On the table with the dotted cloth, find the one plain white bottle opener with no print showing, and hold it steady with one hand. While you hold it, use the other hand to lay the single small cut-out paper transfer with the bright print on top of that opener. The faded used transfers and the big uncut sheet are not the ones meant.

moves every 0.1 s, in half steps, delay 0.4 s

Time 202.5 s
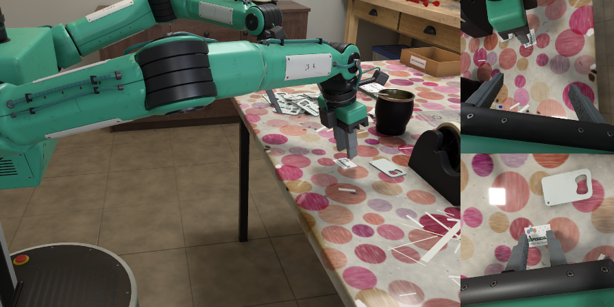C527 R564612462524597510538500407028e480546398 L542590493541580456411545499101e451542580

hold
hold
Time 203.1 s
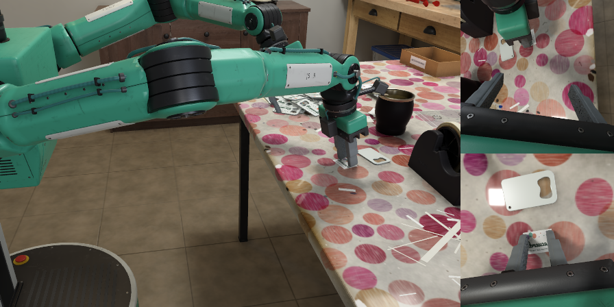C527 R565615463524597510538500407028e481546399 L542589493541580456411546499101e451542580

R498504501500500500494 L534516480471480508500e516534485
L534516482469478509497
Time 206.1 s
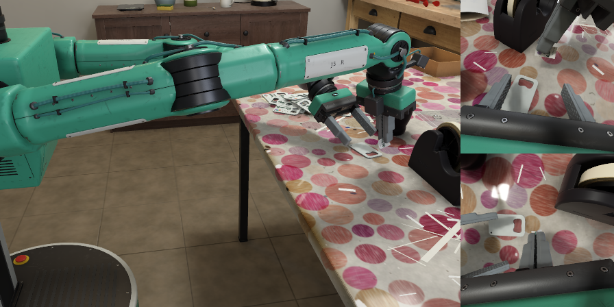C527 R584601461521597515558500418002e485553419 L575605476550550430419500442077e463575556

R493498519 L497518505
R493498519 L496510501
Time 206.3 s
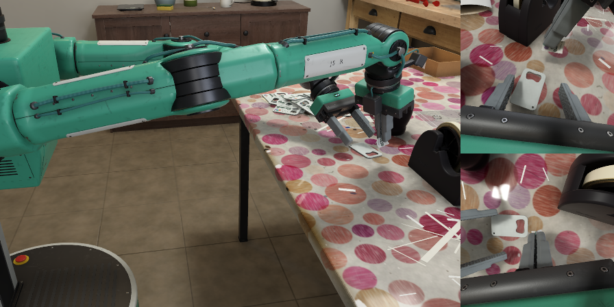C527 R583601463521597515558500418002e485553421 L577609481547555431418500443069e464577553

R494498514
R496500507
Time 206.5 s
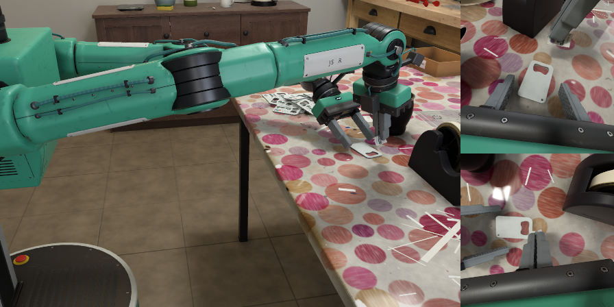C527 R583601466522596516558500418002e485553421 L578613483546556431417500444069e464579551

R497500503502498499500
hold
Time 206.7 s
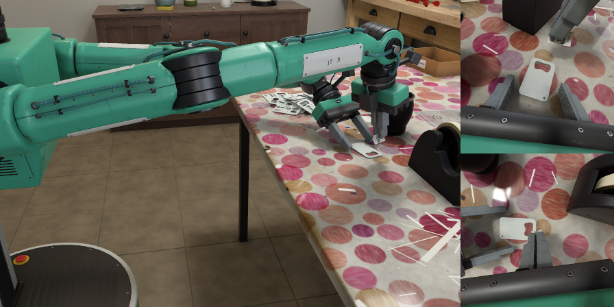C527 R583601468522596516558500418002e485553422 L578613483546555431417500444069e464579551

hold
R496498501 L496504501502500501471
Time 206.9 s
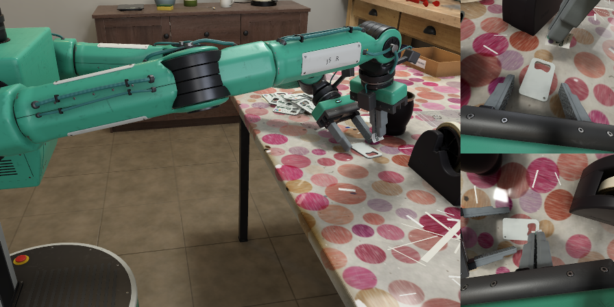C527 R582601468522596516558500418002e485553423 L578613483546555431417500444069e464579551

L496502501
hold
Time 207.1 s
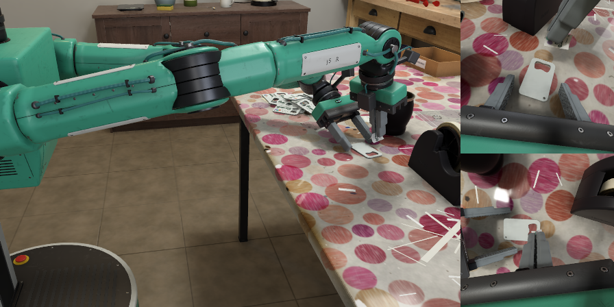C527 R583601469522596517558501419002e485553422 L578613483546555431417500444069e464580551

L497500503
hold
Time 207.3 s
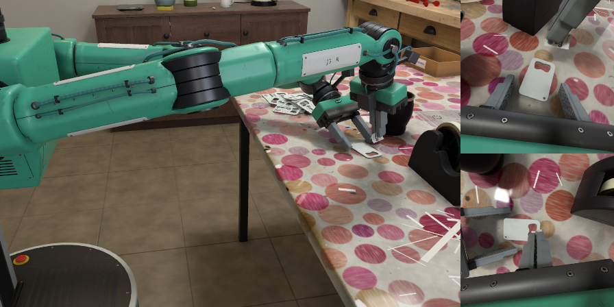C527 R583601469522596517558501419002e485553422 L578613483546555431417500444069e464580551

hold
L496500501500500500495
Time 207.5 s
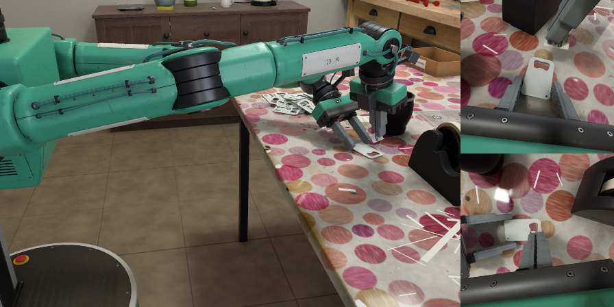C527 R583601469522596517558501419002e485553422 L578613483546556431417500445045e464579551

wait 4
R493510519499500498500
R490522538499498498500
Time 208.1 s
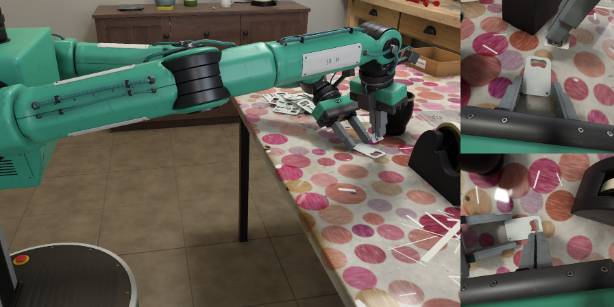C527 R583601469522596517558501419002e485553422 L578613483546556431417500445045e464579551

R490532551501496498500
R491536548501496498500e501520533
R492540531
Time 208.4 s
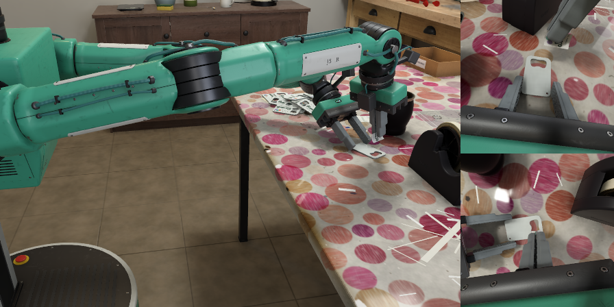C527 R582602470523596517558500419002e485553422 L578613483546556431417500445045e464579551

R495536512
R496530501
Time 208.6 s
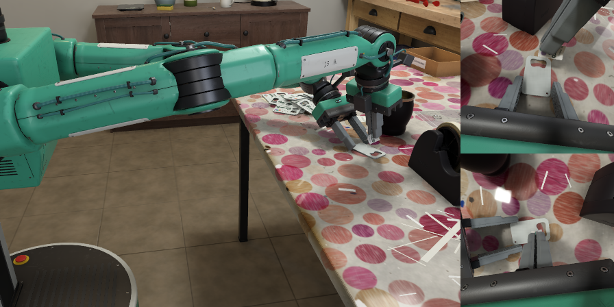C527 R582604474523596517559500419002e485554423 L578613483546556431417500445045e464579551

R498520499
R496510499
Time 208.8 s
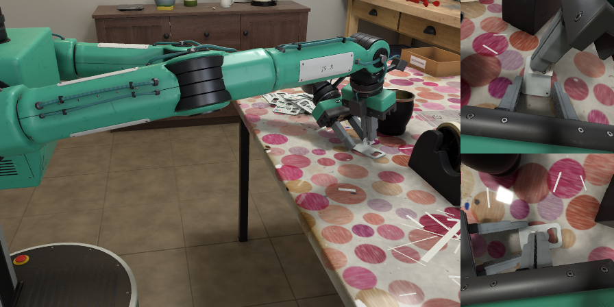C527 R581608479523596517560500420002e485555426 L578613483546556431417500445045e464579551

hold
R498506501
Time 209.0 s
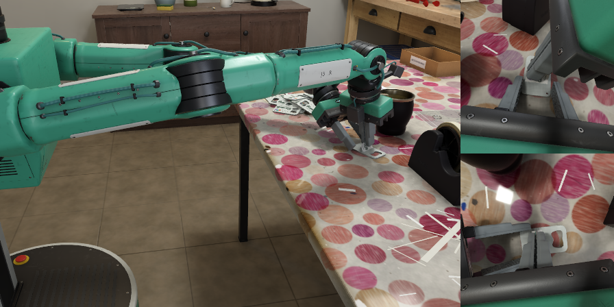C527 R581613479523596518560500420002e485558426 L578613483546556431417500445045e464579551

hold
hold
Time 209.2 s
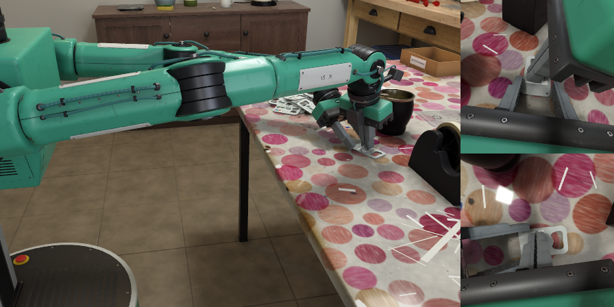C527 R581614479524596518560500420002e485558426 L578613483546556431417500445045e464579551

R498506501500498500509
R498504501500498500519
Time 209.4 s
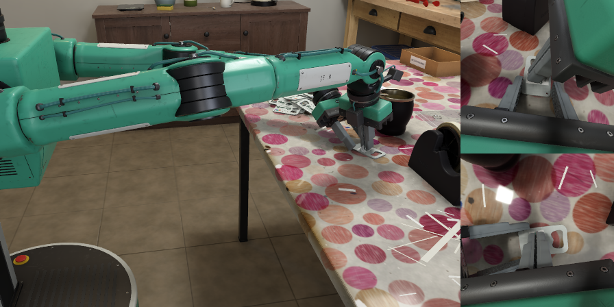C527 R581614479524596518560500420002e485558426 L578613483546556431417500445045e464579551

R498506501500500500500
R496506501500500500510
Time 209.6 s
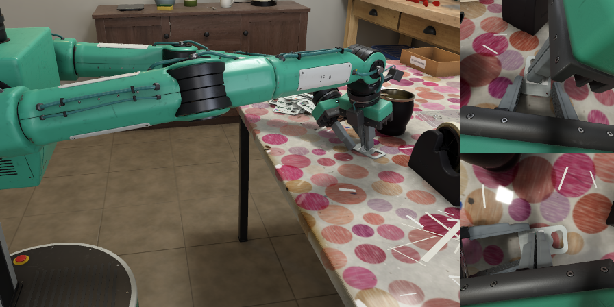C527 R581614479523596518560500420002e485558426 L578613483546556431417500445045e464579551

hold
R494504502
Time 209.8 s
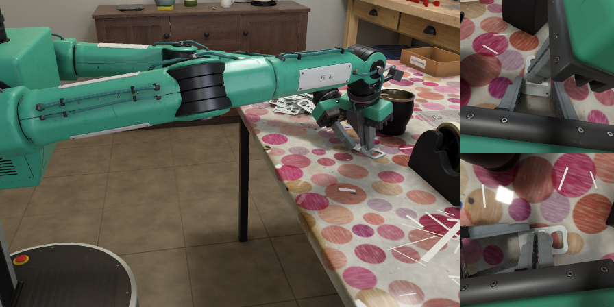C527 R581614479523596518561500421021e485558426 L578613483546556431417500445045e464579551

hold
R496500501
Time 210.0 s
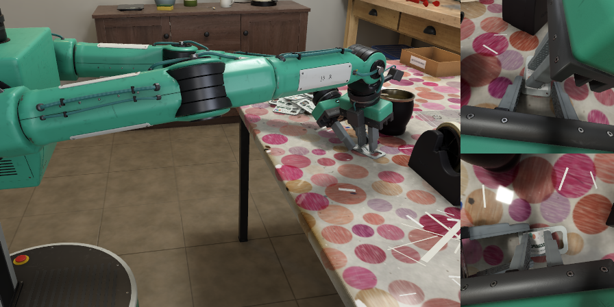C527 R581614479524596518561500421030e485558426 L578613483546556431417500445045e464579551

R497484503
R496464499
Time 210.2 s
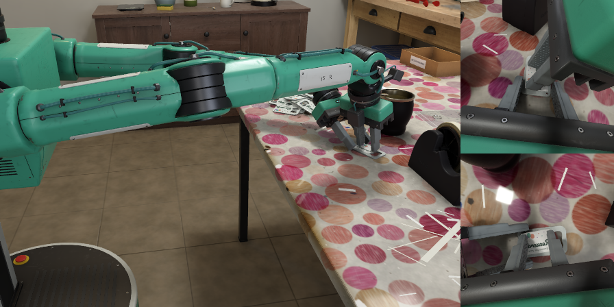C527 R581614479524595518561500421030e485558426 L578613483546556431417500445045e464579551

R500448477
R504446455
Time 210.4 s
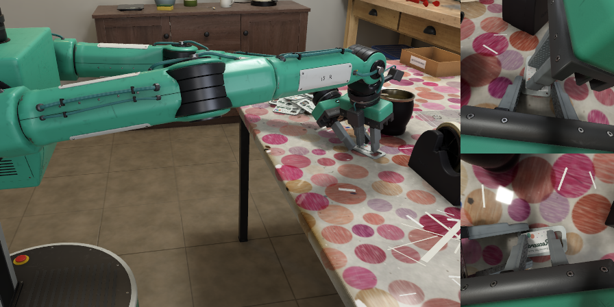C527 R581613479524596518561500421030e485558426 L578613483546556431417500445045e464579551

R507456446 L496500501
R505468453
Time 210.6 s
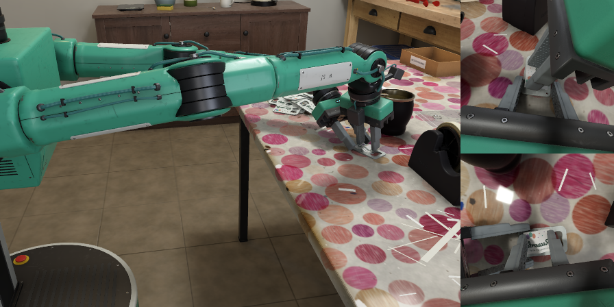C527 R581610479523596518561500421031e485557426 L578613483546556431417500445045e464579551

R501484473
R499494490
